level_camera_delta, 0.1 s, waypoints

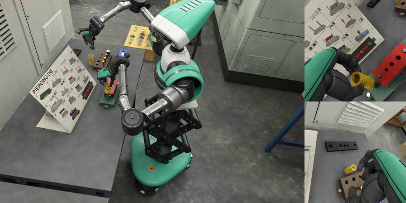R -311 756 1191, 1 100 1, -62 0 78, 23, tips 17 21 106, 17 73 107, 6 44 74, -10 40 66, -21 39 59. L -169 834 950, 3 100 1, 93 -3 -36, 24, tips 15 -26 124, 24 -64 125, 7 -65 126, -10 -43 56, -22 -41 51. Base. Camera 1849, 8 70 71, 99 -11 0

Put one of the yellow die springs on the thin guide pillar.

R500499500500500500500t500500500i500499500m500500500r500500499l500500500 L500543500500500500485t502478493i498511497m499512495r500501500l501501501 B500500500
